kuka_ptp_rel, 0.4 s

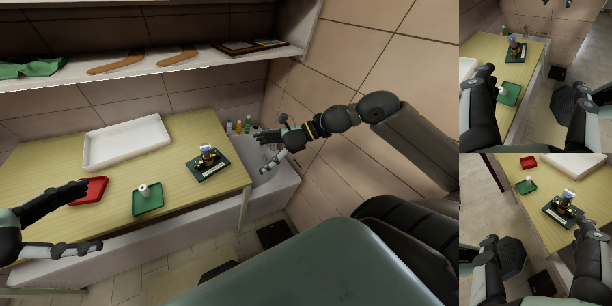R joints -30 72 46 133 -66 25 158, 403 -262 275, 33 71 -62, 90 -43 -2, 126, tips 0 -75 145, 23 74 147, 0 74 147, -23 74 147. L joints -4 58 43 144 -84 30 157, 352 223 322, 29 -79 -55, -96 -26 -14, 126, tips 0 76 145, 23 -74 147, 0 -74 147, -23 -74 147. Torso joints 779. Base. Camera 115 -22 665, 62 -26 -74, -38 -92 0

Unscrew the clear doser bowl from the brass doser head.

R: PTP_REL {A1 0.22, A2 -1.31, A3 1.77, A4 2.48, A5 -1.26, A6 -0.43, A7 1.43}
L: PTP_REL {A1 -1.56, A2 -1.81, A3 4.14, A4 0.75, A5 -2.20, A6 1.88, A7 -1.01}
SET_base({forward 55.7, left -44.6, turn_left -1.52})
